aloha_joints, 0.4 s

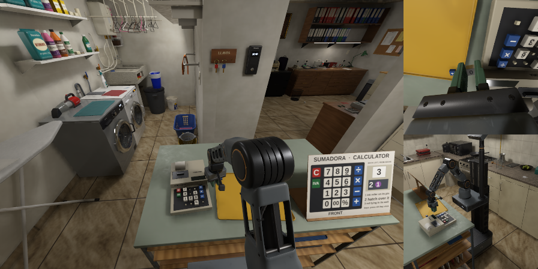R joints -7 26 111 -1 44 -9, 481 53 79, 0 -1 -100, -29 96 -1, 18. Torso joints 497. Base. Camera 28 159 702, 82 -7 -57, -9 -100 0
[-0.128, 0.450, 1.936, -0.009, 0.761, -0.157, 0.19, 0.497, 0.000, 0.000, 0.000]

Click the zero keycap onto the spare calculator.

[-0.401, 0.375, 2.055, -0.001, 0.724, 0.256, 0.00, 0.497, 0.000, 0.000, 0.000]
